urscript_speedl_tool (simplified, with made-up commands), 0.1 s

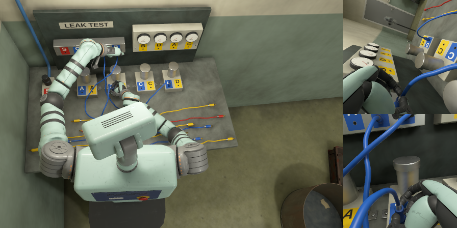R -150 1281 719, -75 64 16, 24 4 97, 2, tips 15 25 90, 17 50 91, 4 29 68. L -118 1134 834, 10 88 45, -97 19 -16, 0, tips 16 -29 90, 16 -44 92, 6 -38 53. Base. Camera 1340, 13 90 41, 99 -14 0

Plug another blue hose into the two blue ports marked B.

right: speedl(in_tool([0.036, -0.006, -0.031, 0.00, 0.32, -0.17]), a=5)
right: rq_move(239)
right: set_thumb([0.000, 0.000, 0.000])
right: set_index([0.001, 0.017, 0.003])
right: set_middle([0.000, 0.000, 0.000])
left: speedl(in_tool([0.000, 0.000, 0.000, 0.00, 0.00, 0.00]), a=5)
left: rq_move(255)
left: set_thumb([0.000, 0.000, 0.000])
left: set_index([0.000, 0.000, 0.000])
left: set_middle([0.000, 0.000, 0.000])
set_base([0.000, 0.000, 0.00])
